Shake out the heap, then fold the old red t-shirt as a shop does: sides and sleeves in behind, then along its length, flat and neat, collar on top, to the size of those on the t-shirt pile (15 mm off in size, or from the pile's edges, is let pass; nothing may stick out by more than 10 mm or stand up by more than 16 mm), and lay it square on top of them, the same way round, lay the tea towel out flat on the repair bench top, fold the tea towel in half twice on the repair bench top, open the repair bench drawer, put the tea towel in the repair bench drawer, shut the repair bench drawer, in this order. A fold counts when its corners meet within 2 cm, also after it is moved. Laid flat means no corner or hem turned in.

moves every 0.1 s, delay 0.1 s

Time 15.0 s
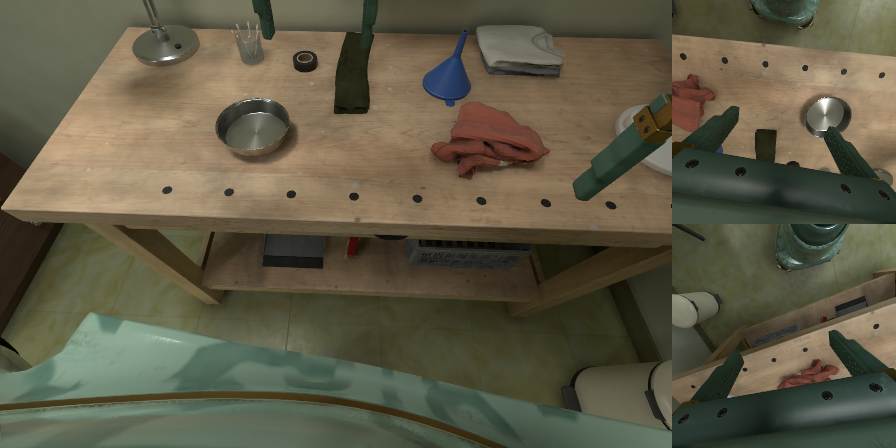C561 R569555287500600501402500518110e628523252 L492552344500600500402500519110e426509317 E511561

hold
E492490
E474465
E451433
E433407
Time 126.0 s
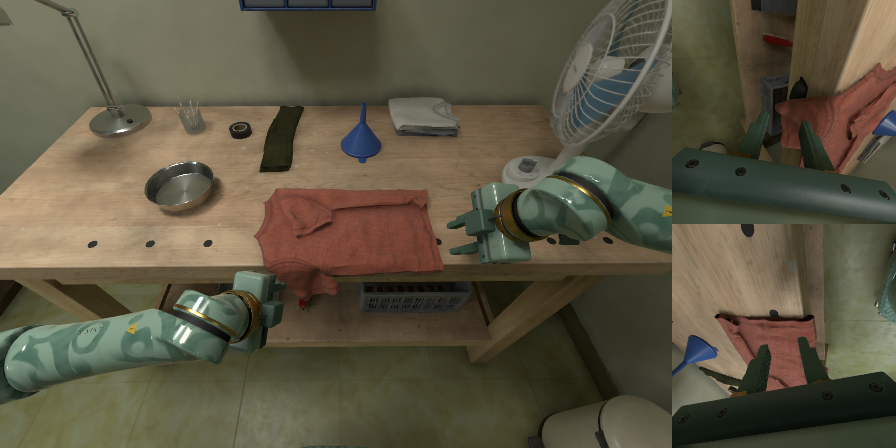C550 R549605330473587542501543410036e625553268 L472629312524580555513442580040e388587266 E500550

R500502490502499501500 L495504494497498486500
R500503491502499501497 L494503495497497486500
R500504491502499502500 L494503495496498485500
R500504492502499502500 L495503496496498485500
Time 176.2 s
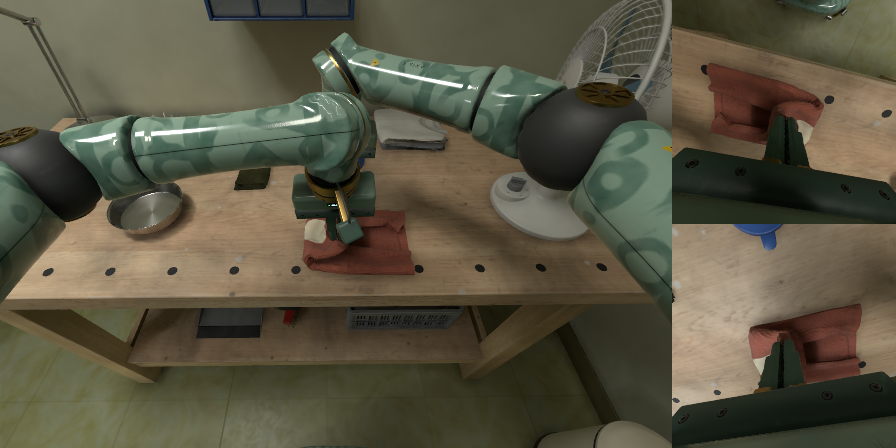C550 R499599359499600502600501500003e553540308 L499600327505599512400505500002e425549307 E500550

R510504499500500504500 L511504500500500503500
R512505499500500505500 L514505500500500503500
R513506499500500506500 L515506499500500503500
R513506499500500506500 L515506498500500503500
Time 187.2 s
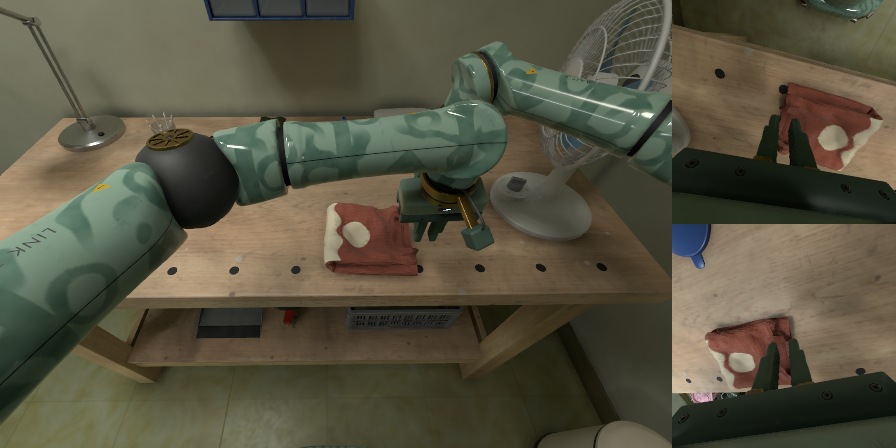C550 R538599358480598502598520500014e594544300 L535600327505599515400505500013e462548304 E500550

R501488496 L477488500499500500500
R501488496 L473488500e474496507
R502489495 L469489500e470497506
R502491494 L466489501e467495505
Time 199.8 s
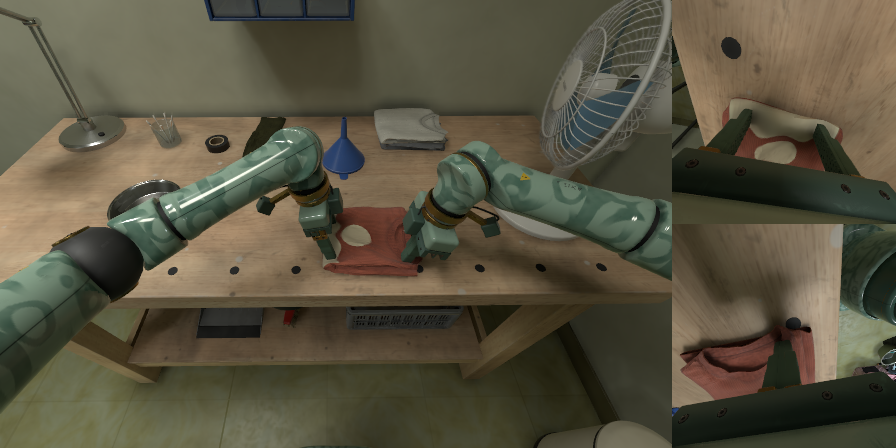C550 R531621331475597500500500400000e604565288 L496622342524597500500500600079e426576298 E500550

R500502491 L500501492
R500502489 L500501490
R501503489 L500500489e496506496
R500503489 L500501489
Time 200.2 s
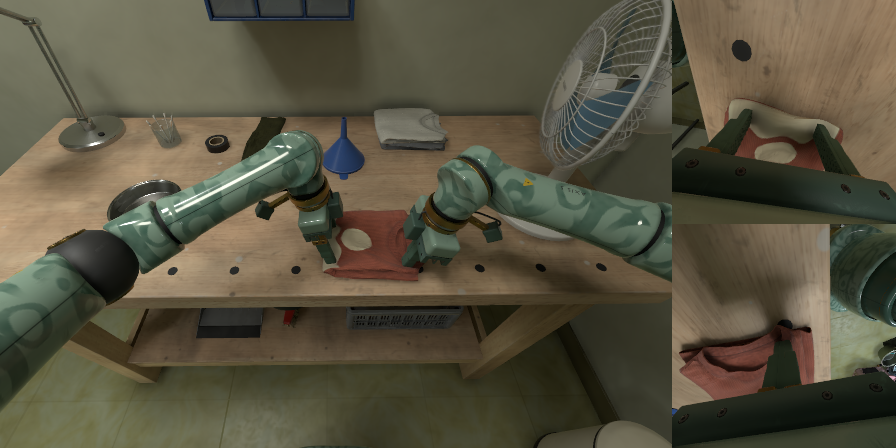C550 R531621328476597500500500400000e605565287 L496622339524597500500500600079e424577297 E500550

R500503489 L500501490500500500500
R500503489 L500501490
R501503489 L500501490
hold
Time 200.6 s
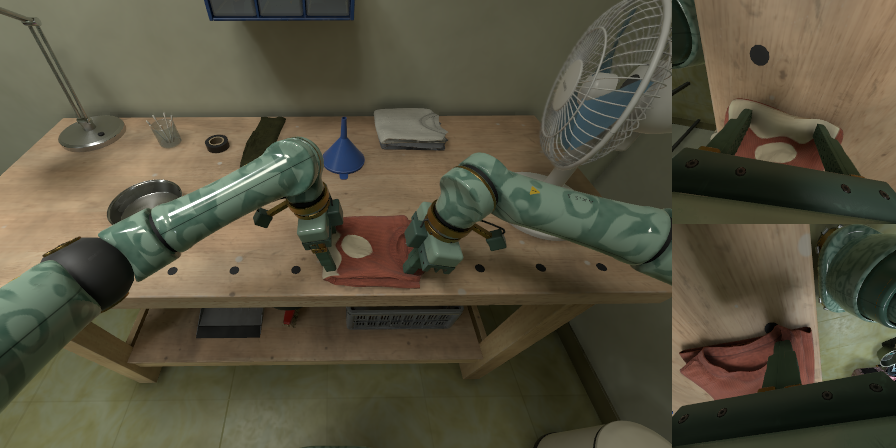C550 R531621324476597500500500400000e606566286 L496622335524597500500500600079e423579296 E500550

R500503496 L500501497500500500500
L500501499
hold
hold
R500503496 L500500497
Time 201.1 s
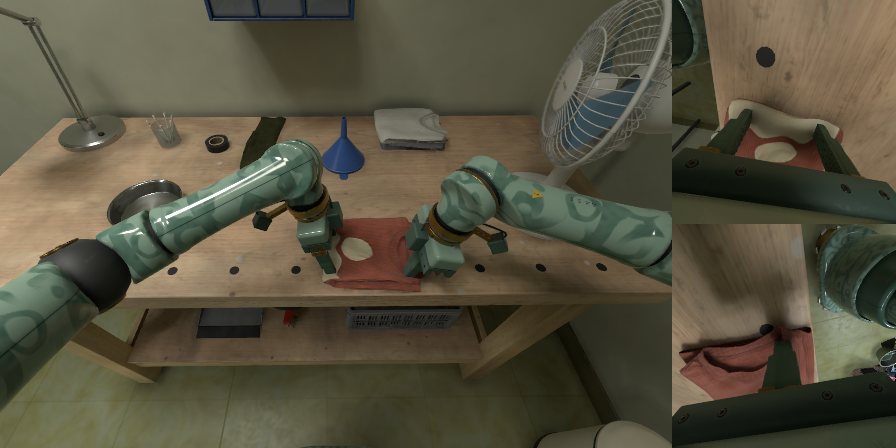C550 R531621323476597500500500400000e607566285 L496622334524597500500500600079e422579295 E500550

R500504493 L500500494
R500503490 L500501491
R500503488 L500501489
R500504488 L500500489
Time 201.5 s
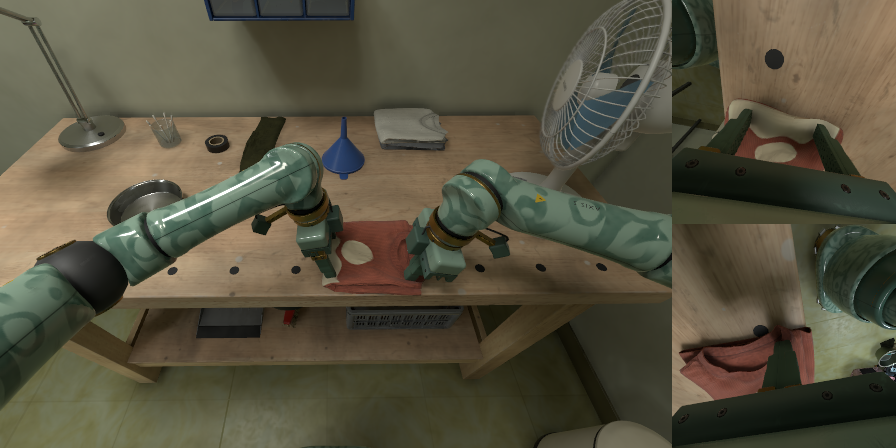C550 R531621320476597500500500400000e608566284 L496622331524597500500500600079e421579295 E500550

R500503488 L500500489
R500503487499499500500 L500501488
R500504487 L500501488
R500504489 L500500491
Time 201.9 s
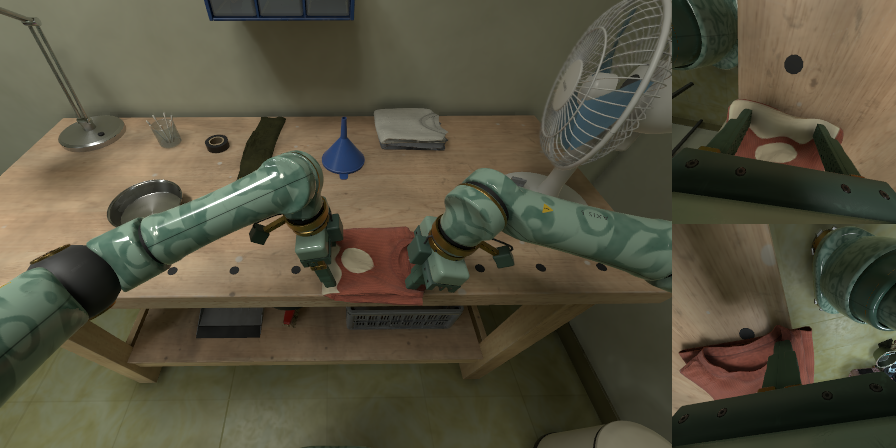C550 R531621316476597500501500400000e609566283 L496622326525597500500500600079e419580294 E500550

R500503492 L500500494
R500503495 L500500497
hold
R500503498
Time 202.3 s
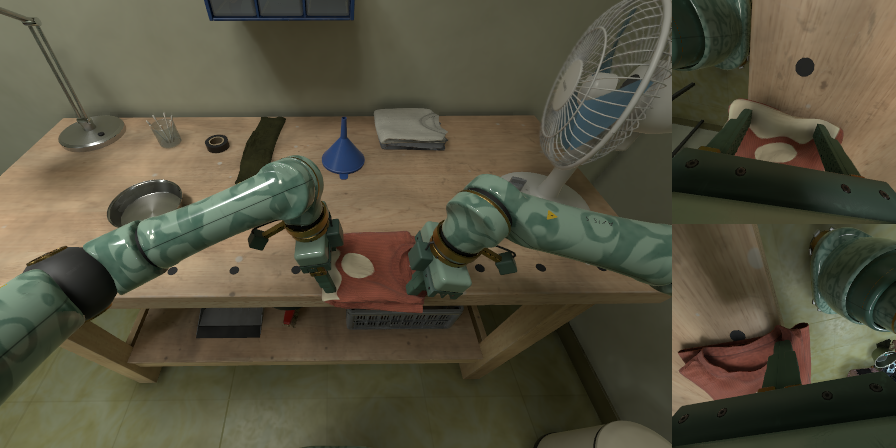C550 R531621314476597500501500400000e610567282 L496622324524597500500500600079e418580293 E500550

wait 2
R500500499 L500498500
R500497499 L500494500
R501491500 L500488500
R501485500500501500510 L499483499500500500496
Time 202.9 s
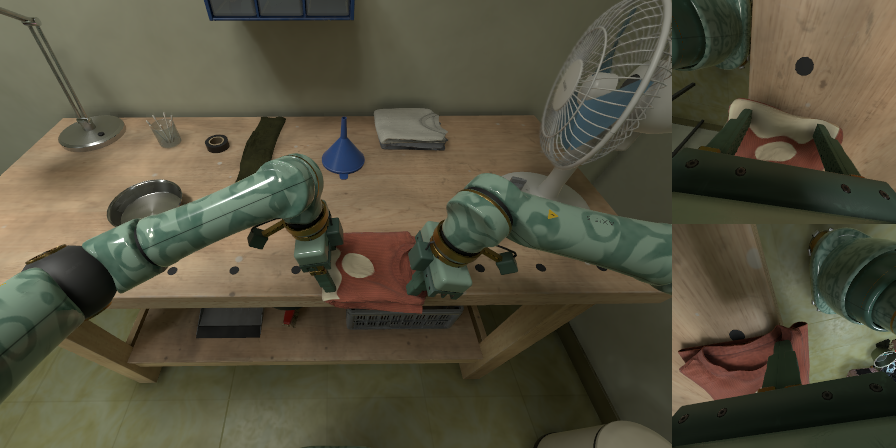C550 R531621313476597500501500400000e610566282 L496621324524597500500500600079e418580294 E500550

R501480499500501500509 L498480499
R502477499500500500523 L497477498500500500497
R504474499500500500500 L496474496
R505473498500500500507 L494472495499500500497
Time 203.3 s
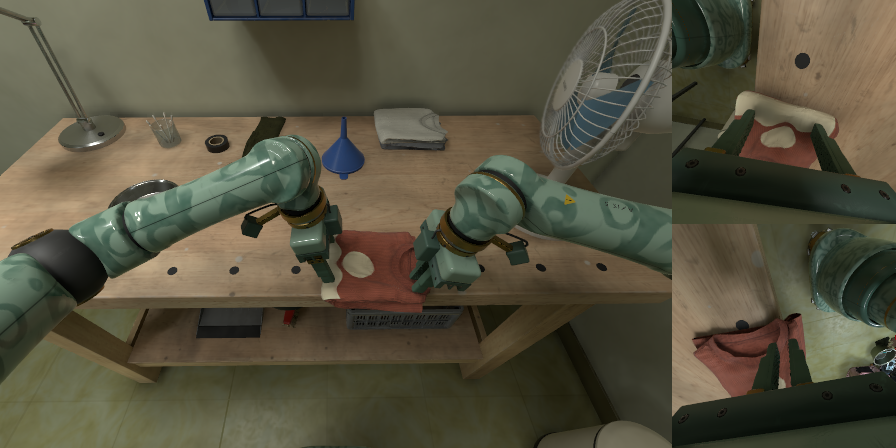C550 R532613313476597500500500400023e611563283 L495612324524597500500500600072e416574296 E500550

R504476498 L494475495e494485505
R502482498 L496481495e495490503
R502490499 L497489497e498494502
hold
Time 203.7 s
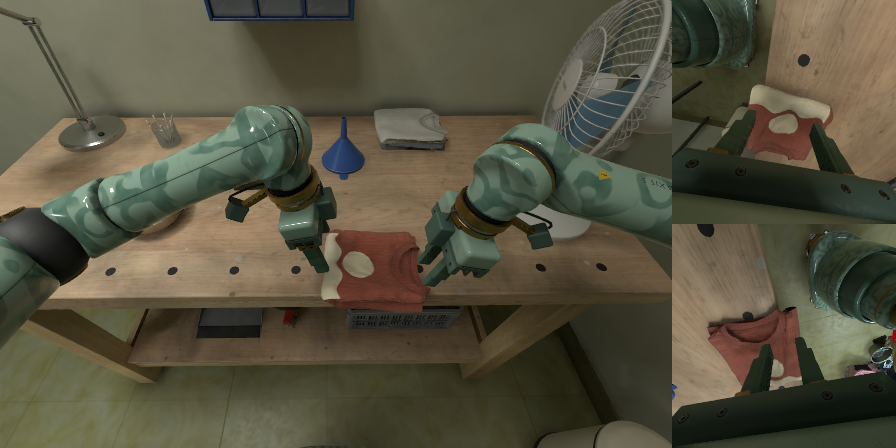C550 R534603312476597500500500400030e613558283 L493602322524597500500500600069e413568299 E500550

L500500500
hold
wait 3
L500500501 B499500499
L499500502500499500500 B498501498
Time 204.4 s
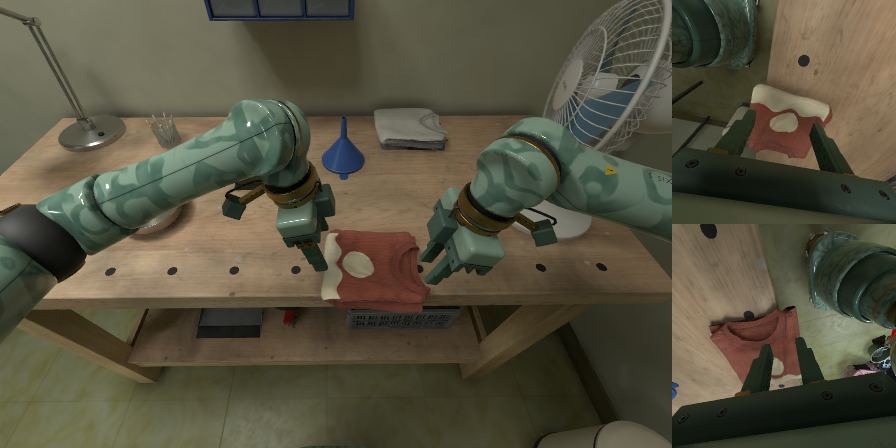C550 R534602312476597500500500400030e613557283 L493601321524597499500501600069e413567299 E500550

L499499502 B497501497
L498499503 B496502497
L499499505501499500500 B495502496
L498500506 B494502495
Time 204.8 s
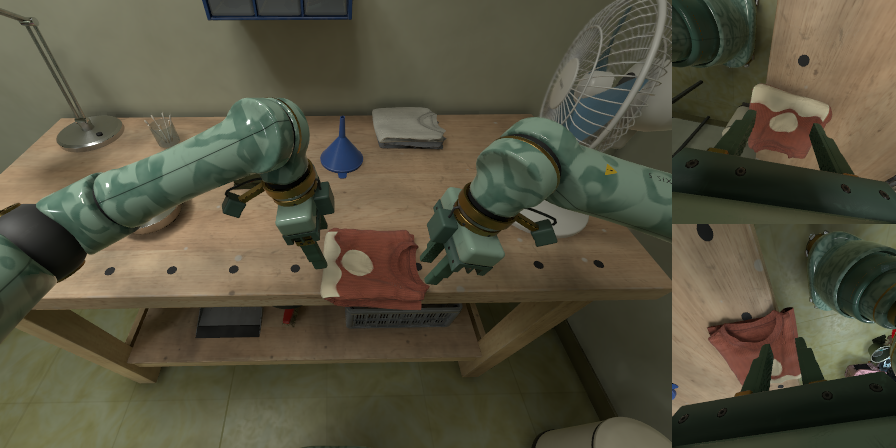C550 R534602312476597500500500400030e613557282 L492601323524597499499501600069e413567299 E500550

L498500506500499500500 B492503494
L498499506500498500500 B492503493
L497499507500498500500 B491503492
L497500510500498500500 B490504491
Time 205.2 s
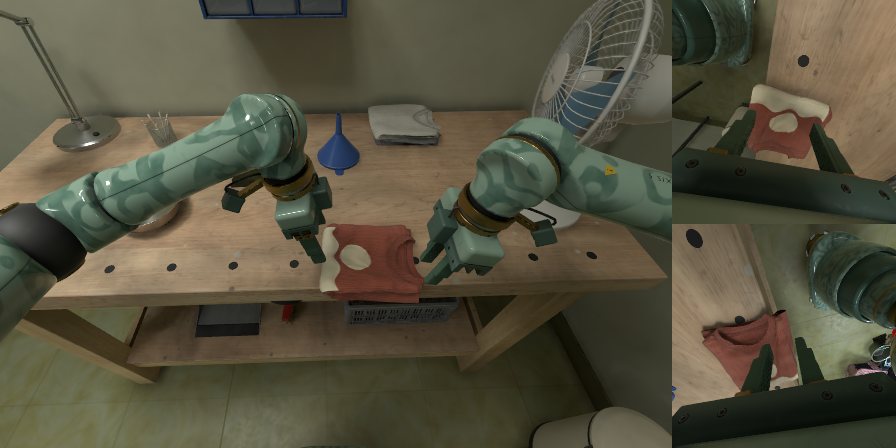C550 R534602312476597500500500400030e613557283 L491601326524597501497500600069e413567299 E500550

L497499510500498500500 B489504491
L496499510500498500500 B489504490
L496499511500498500500 B488505489
L496500512500498500500 B487505489
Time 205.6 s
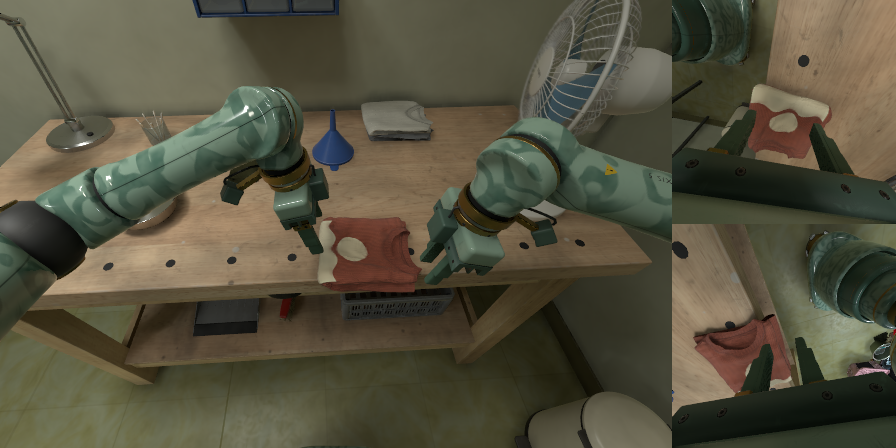C550 R534602312476597500500500400030e613557283 L490601330524597501494501600069e413566299 E500550

L495500512501498500500 B487505489
L495499512501497500500 B486506488
L495499513500497500500 B485506487
L494500513500498500500 B485506487
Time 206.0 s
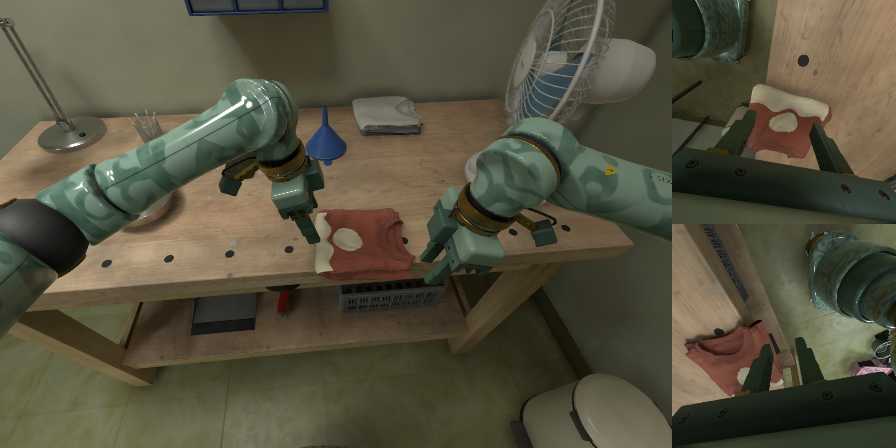C550 R534602312476597500500500400030e613557283 L488601336524597502491500600069e414566299 E500550

L495500513500498500500 B485506487
L495500514500497500500 B485506487
L494499514501497500500 B485506487
L493499514501497500500 B484506486
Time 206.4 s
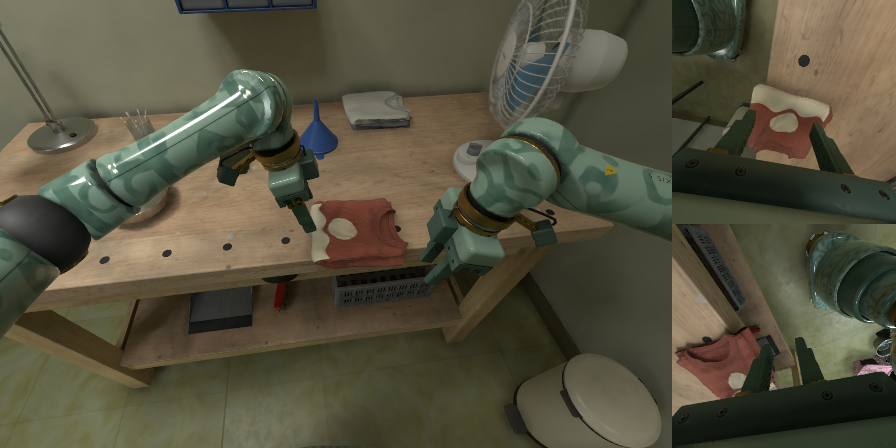C550 R534602312476597500500500400030e613557283 L486601342524597502487501599069e415565300 E500550

L493499513500497500500 B484506486
L494499513500497500500 B484506486
L494499514 B484506486
L493500514500497500500e505501501 B484506486
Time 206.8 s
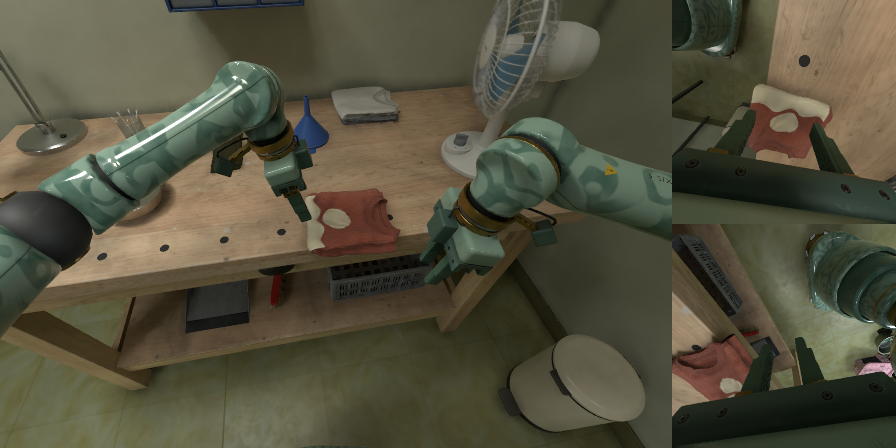C550 R534602312476597500500500400030e613557283 L483601348524597504483501599069e415564301 E500550

L493500513500497501500 B485506487
L493500512501497501500 B485506487
L493499513501497500500 B485506487
L493499512 B485505488
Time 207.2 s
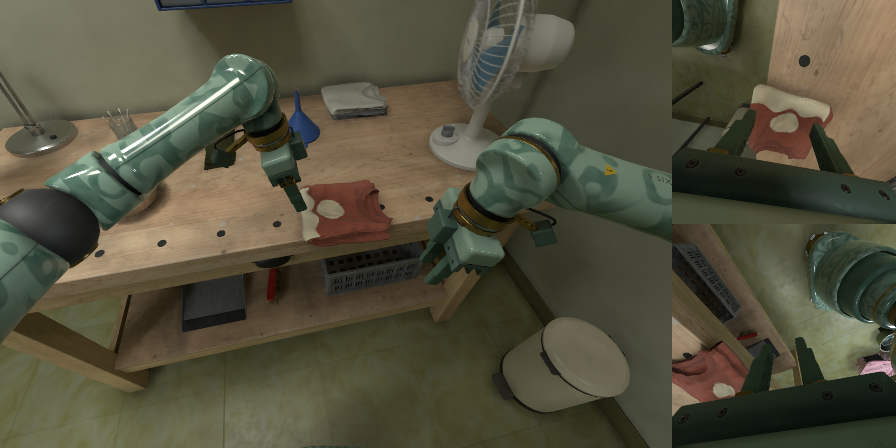C550 R534602312476597500500500400030e613557283 L480601354523597505479500598069e417564301 E500550

L493499512500498500500 B486505488
L493500511500497500500 B487505488
L493500511500497500500 B487505489
L494500510501498500500 B488505490
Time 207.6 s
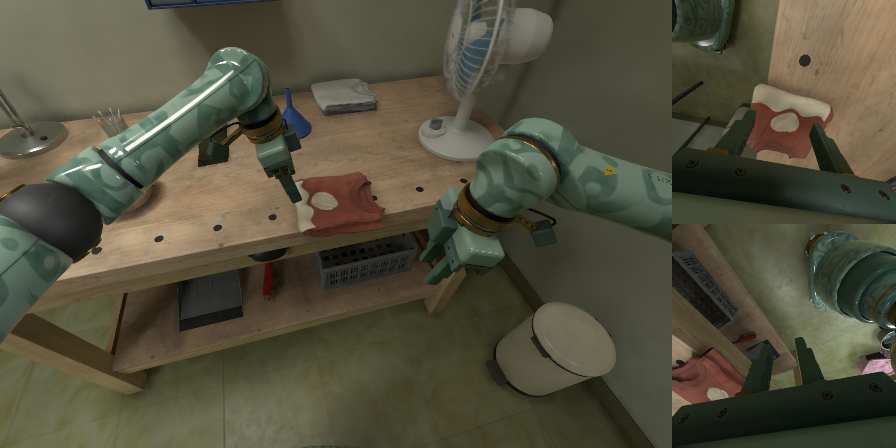C550 R534602312476597500500500400030e613557283 L477601360523597505475501597069e418563302 E500550

L495499509501498500500 B489505490
L495499509500498500500 B489504490
L495499508500498500500 B490504491
L495499506 B491503493
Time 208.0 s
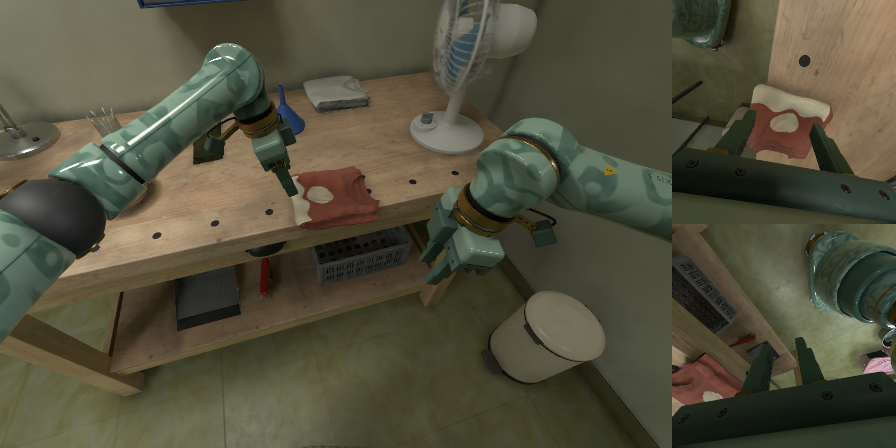C550 R534602312476597500500500400030e613557283 L475601364523597506472501596069e420562303 E500550

L495500506500499500500 B492503493
L496500506500499500500 B493503494
L497499505 B494503495
L497500504500499500500 B494502496
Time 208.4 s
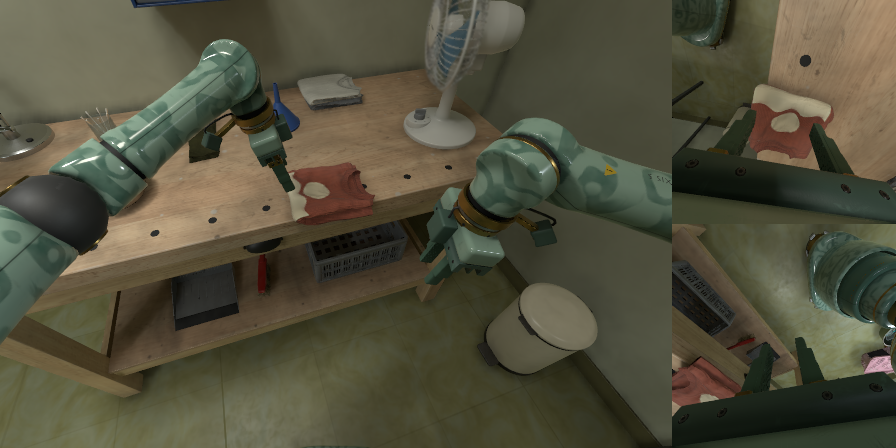C550 R534602312476597500500500400030e613557283 L473601367523597506471501596069e421561303 E500550

L498500503 B495501496
L499499502501499500500 B497501497
B498501498
L499500501
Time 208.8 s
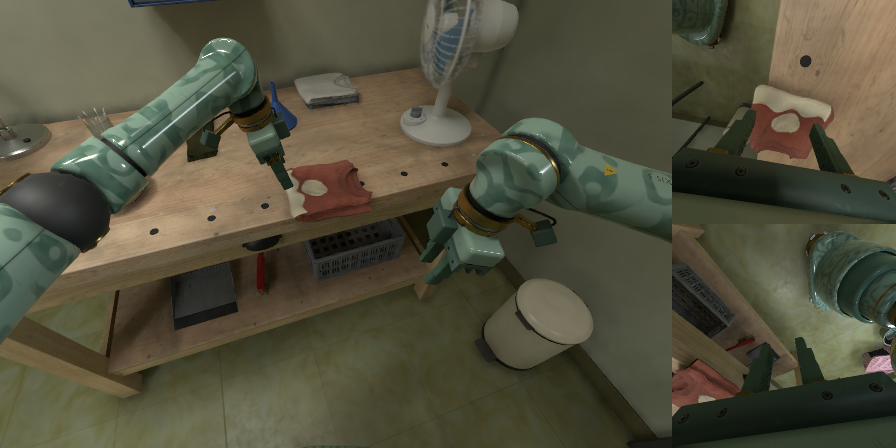C550 R534602312476597500500500400030e613557283 L472601369523597507469500595069e421560304 E500550

hold
hold
hold
R500501500
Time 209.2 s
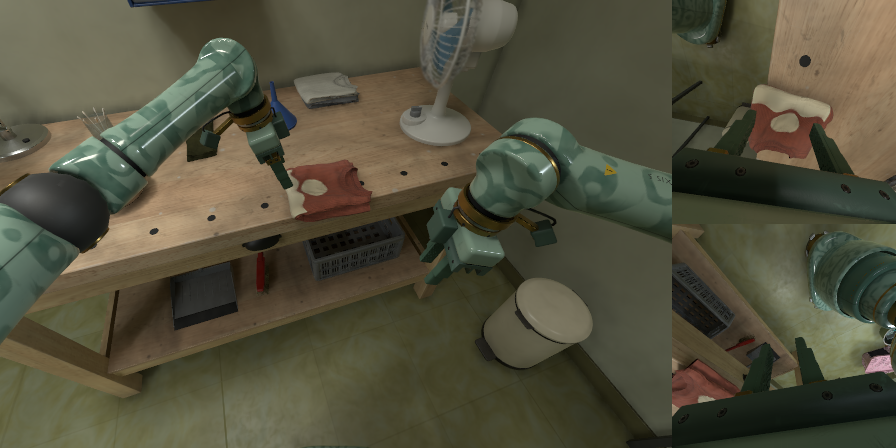C550 R534602312476597500500500400030e613557283 L471601369523597508469500595069e421560304 E500550

R500503499e500507500 L500498499e499502501
R500507499e499513501 Le497504503
R500511500e500516502 Le496506504
R500513501e500518503 L499499500e496508505
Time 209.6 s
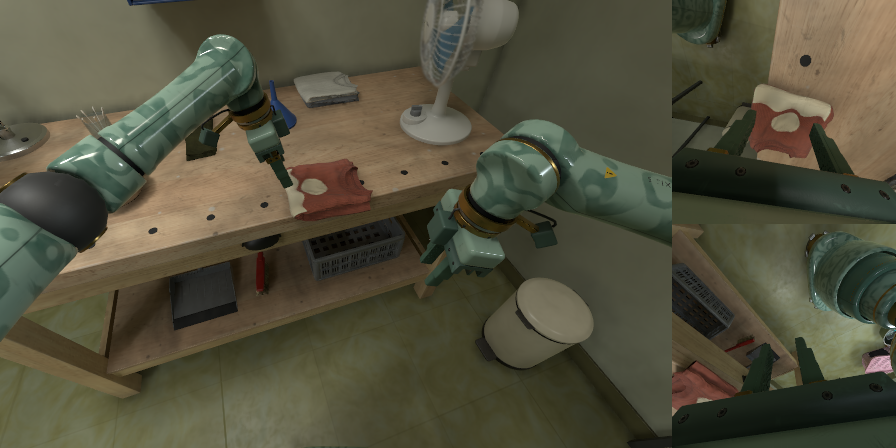C550 R534602312476597500500500400030e613559282 L472599368523597508469500595069e421560304 E500550

R500515500e500521503 Le495510506
R500518499e500523503 Le495510507
R500519499e500524504 Le495510507
R500519499e500525504 Le495510508
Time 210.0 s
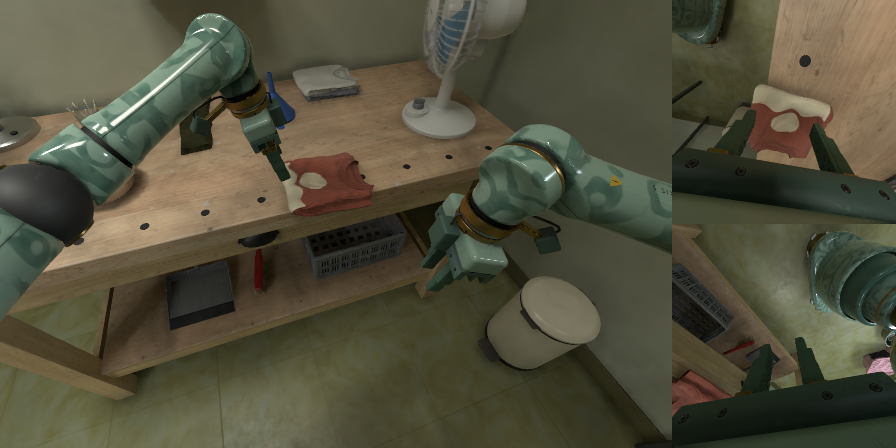C550 R534602309476597500500500400030e613561281 L471592365523597508469500595069e418557303 E500550

R500519499e500525505 Le496510508
R499519500e500524505 L500499500e496510507
R500518500e500522504 Le496509507
R500515500e500520504 Le497507506
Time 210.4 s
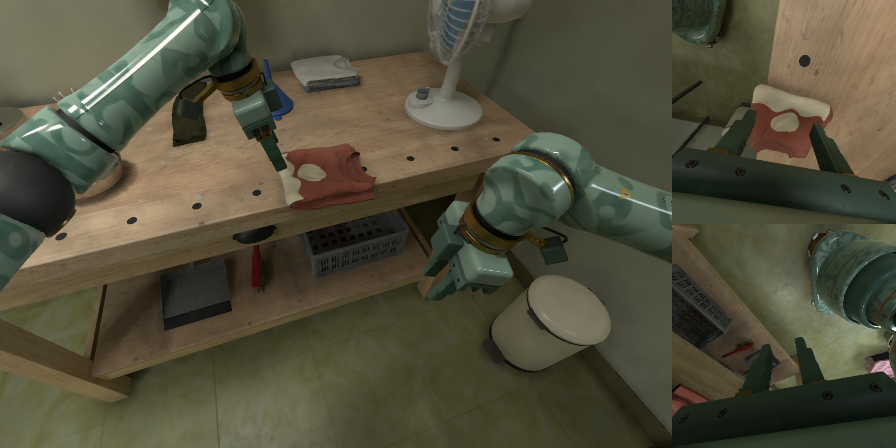C550 R534602305476597500500500400030e613562279 L471583362523597508469500595069e416552303 E500550

R500512499e500517503 L500500499e497506505
R499510499e500514503 Le498505504
R500507499e500511501
R500503499e499507501 L500500500
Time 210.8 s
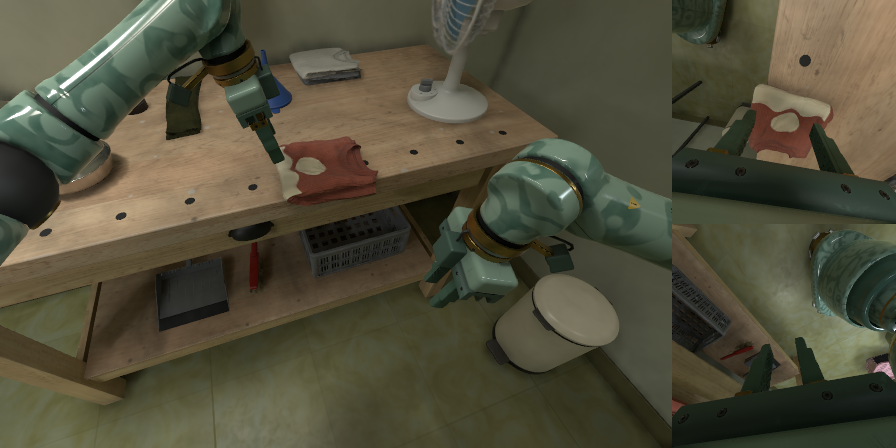C550 R534601303476597500500500400030e614564277 L471577359523597508469500595069e415549302 E500550

hold
hold
hold
hold
R497500498500498501500
